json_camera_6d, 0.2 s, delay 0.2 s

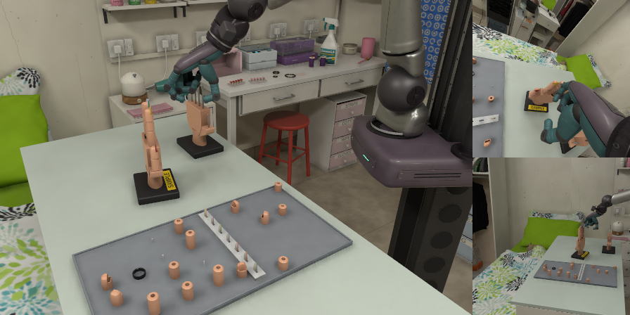R -92 -117 842, 1 89 46, -100 -4 8, 25, tips 16 19 107, 16 74 108, 6 44 74, -9 41 66, -21 39 60. Base. Camera 528, 0 -89 -46
{"arm": {"position": [-0.092, -0.117, 0.842], "rotation": [-0.091, 0.464, -0.881, -0.996, -0.035, 0.084], "gripper": 0.025, "thumb": [0.016, 0.019, 0.107], "index": [0.016, 0.074, 0.108], "middle": [0.006, 0.044, 0.074], "ring": [-0.009, 0.041, 0.066], "little": [-0.021, 0.039, 0.060]}, "base": [0.000, 0.000, 0.000]}

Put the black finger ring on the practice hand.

{"arm": {"position": [-0.130, -0.014, 0.763], "rotation": [-0.190, 0.457, -0.869, -0.982, -0.081, 0.172], "gripper": 0.017, "thumb": [0.017, 0.026, 0.105], "index": [0.017, 0.065, 0.105], "middle": [0.006, 0.044, 0.073], "ring": [-0.010, 0.041, 0.065], "little": [-0.021, 0.039, 0.059]}, "base": [0.000, 0.000, 0.000]}
